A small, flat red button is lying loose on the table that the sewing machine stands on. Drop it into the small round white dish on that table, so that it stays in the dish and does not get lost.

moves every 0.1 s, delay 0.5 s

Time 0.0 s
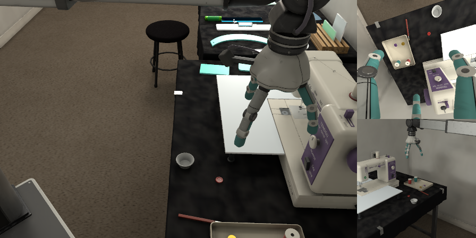C541 R540587350500600500574500568142t500418647i571541647m429541647e516526354

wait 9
R499500500500500499500
R497500502499500495500t500504500i497498500m503498500
R494499504499499490500t500507500i494496500m506496500
R491497506498498485500t500510500i491495500m509495500
R489494506498498483500t500510500i491495500m509495500
R487492508498498482500t500509500i491495500m509495500
R486490509498498482500t500507500i491495500m509495500
R485488510498497482500t500505500i491495500m509495500
R484486510498496482500t500505500i491495500m509495500
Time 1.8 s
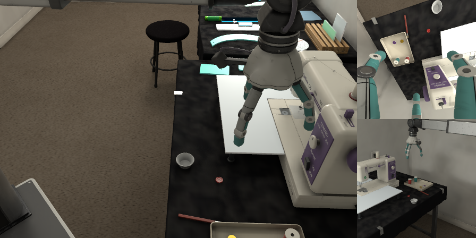C541 R539587352513599498572492569133t500425647i565537647m435537647e506526356

R481484512497496482500t500506500i491495500m509495500
R478483515497495483500t500507500i491495500m509495500
R473482520496494483500t500508500i490494500m510494500
R469482523496492485500t500508499i490494497m510494497
R463484526496491488500t500508499i490494493m510494493
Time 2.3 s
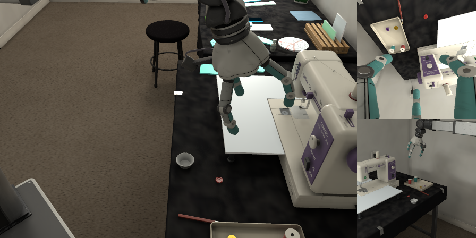C541 R532581356543590496563473573105t500437647i551530647m449530647e481526361

R462488528496490492500t500508500i490494490m510494490
R466494525496491496500t500509499i491495488m509495488
R475498519497493499500t500510496i491495492m509495492
R487500510498497500500t500511491i497498495m503498495
R496500503499499500500t500511488i497498498m503498498
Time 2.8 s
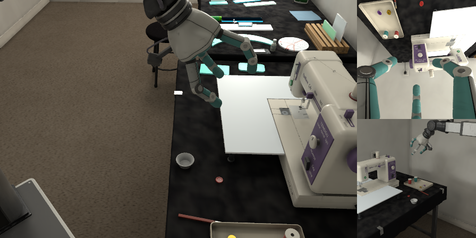C541 R520573365565576497547463580078t500447647i538522646m462522646e459526368

Rt500510490i497498499m503498499
Rt500508496i499500500m501500500
Rt500503502i492495496m508495496
Rt500495503i499500500m501500500
R499501500t500498498i500500501m500500501
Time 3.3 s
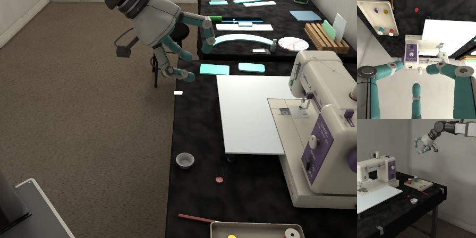C541 R507570375569572500535466587048t500464638i526515632m474515632e440526375

R499503500t500502497
R500506500t500505497e500507500
R500511500e500511500
R500515500t500503499i498499499m502499499e500515500
R500520500t500501500i501500500m499500500e500519500
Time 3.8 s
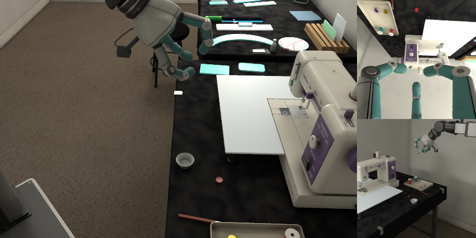C541 R507570375569572501535466587040t500467636i522513631m478513631e440526375

R500524500i501500500m499500500e501522500
R500527500m499500500e502523500
R500530500e504523500
R500529500e503523500
R500527500e501523500
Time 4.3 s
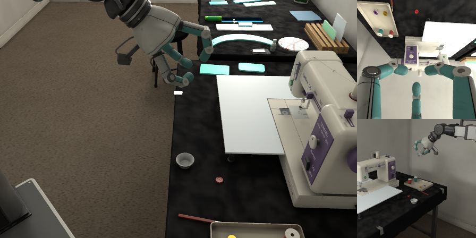C541 R507577375569572501535466587037t500473632i522513632m477513632e440532375

R500527500e501523500
R500526500e501523500
R500526500e500523500
R500526500e500523500
R500526500e501523500
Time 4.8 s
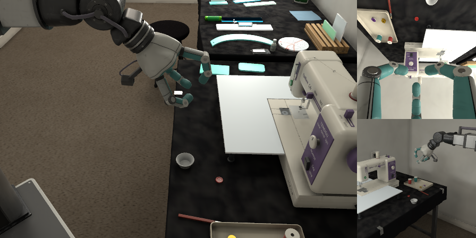C541 R507590375568574501536466587038t500473633i524513632m476513632e441545375

R500527500e501523500
R500527500e501523499
R500527500e501523499
R500527500e500523499
R499526500e500523500
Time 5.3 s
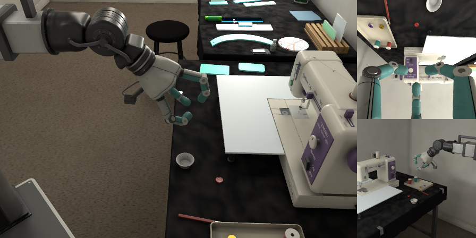C541 R508602375568573501536466587038t500473633i524513632m476513632e441557375

R500528500e501523500
R500527500e501523500
R500526500e500523499
R499526500e500523499
R500526499e501523499
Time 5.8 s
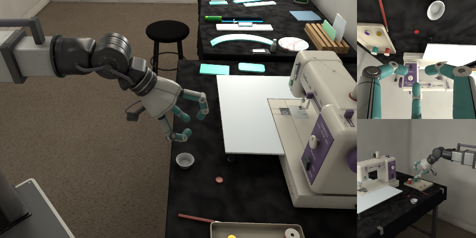C541 R508614375568574501536466587038t500473633i524513632m476513632e441567375

R500527499e501523499
R500527500e501523500
R500527500e501523500
R500526500e501523500
R500524500e499523500
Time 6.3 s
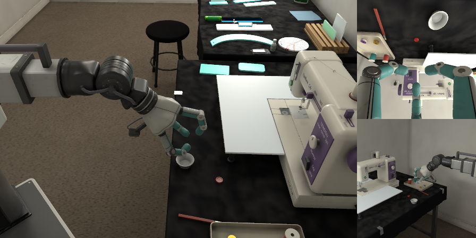C541 R507626375568574501536466587038t500473633i524513632m476513632e441580375

R500520500e497523500
R500515500e498518500
R500510500e499510500
hold
hold
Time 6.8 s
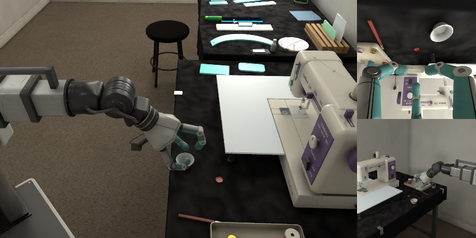C541 R507639375568573501536466587038t500473633i524513632m476513632e441592375

hold
hold
R507508500500500506500
R515516500500500512500
R523522501500500517500
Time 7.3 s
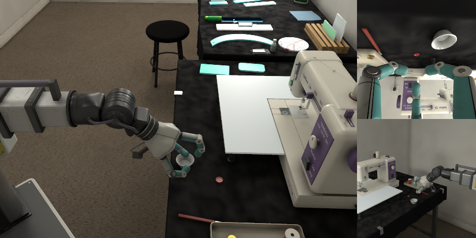C541 R508644375569572501535466587038t500473633i524513632m476513632e440600375

R523522501500500519500
R523521501500500520500
R521519500500500520500
R520516500500500520500
R520513500500500520500
R519509501500500521500
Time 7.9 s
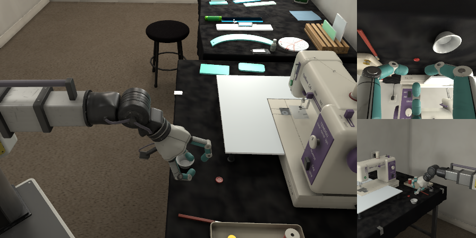C541 R512650375558581501540471587038t500473633i524513632m476513632e452600375

R517506501500500520500
R514503500500500517500
R510502500500500512500
R505500500500500507500
hold
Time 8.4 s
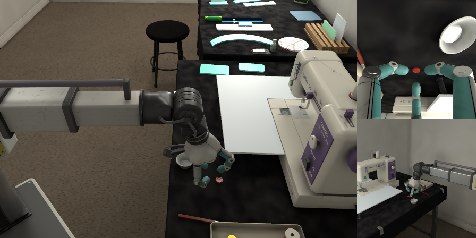C541 R523660375522597500548489587038t500473633i524513632m476513632e488600376

hold
R500500500
hold
hold
R500501500
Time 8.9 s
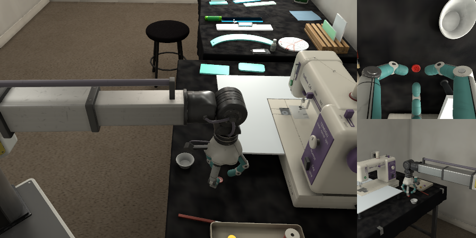C541 R528661375500600500549500587038t500473633i524513632m476513632e504600376

R500502500
R500503500
R500503500
R500503500
R500503500
R500504500
R500505500
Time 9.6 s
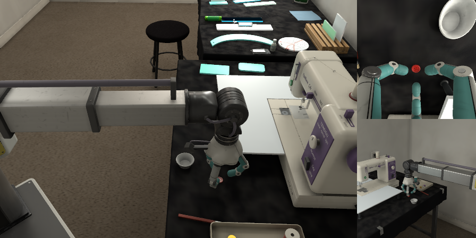C541 R528662375500600500549500587038t500473633i524513632m476513632e503601376

R500505500
R500505500
R500505499
R500505499
R500505500
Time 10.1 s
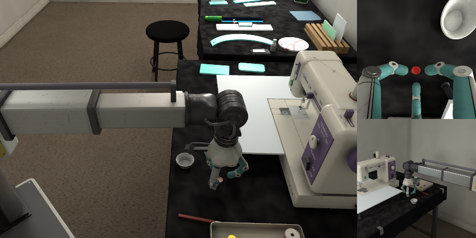C541 R528664376500600500549500587038t500473633i524513632m476513632e503603376

R500505500
R500505500
R500500500e500500500
Ri500500501
Rm500501501
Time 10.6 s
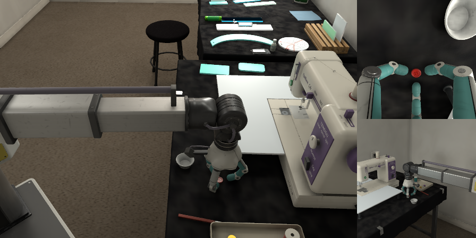C541 R528666375500600500549500587038t500473633i524513632m476513632e503605376

Rt500500501
hold
hold
Rt500504500i497498500m503498500
Rt500505500i496498500
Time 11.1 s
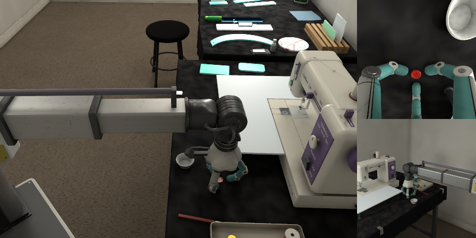C541 R528667375500600500549500587038t500473632i524513632m477514632e504606376

Rm504498500
Rt500503500i496498500m504498500
Rt500502500i496498500m504498500
Rt500502500i496498500m504498500
Rt500503500i496498500m504498500
Rt500503500i496498500m504498500
Rt500504500i496498500m504498500
Ri496498500m504497500
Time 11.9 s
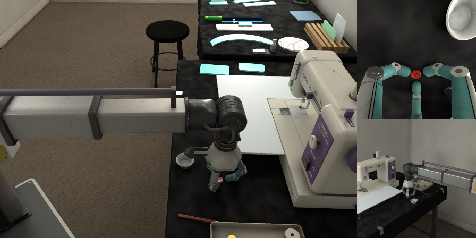C541 R528667375500600500549500587028t500478632i519511632m481511632e503606376

Rt500499500i501500500
Rt500500499i498498498m502499498
Rt500502498i496497497m504498497
hold
Rt500503499
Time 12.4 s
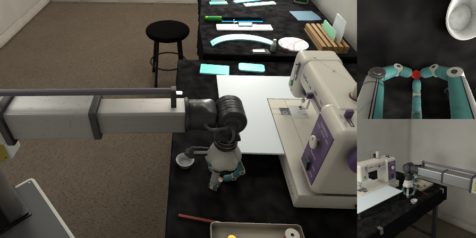C541 R528667375500600500549500587018t500482632i514509632m486509632e503606376

hold
hold
R499499500500500494500m503497498
R499499500500500489500
R497497500500500484500
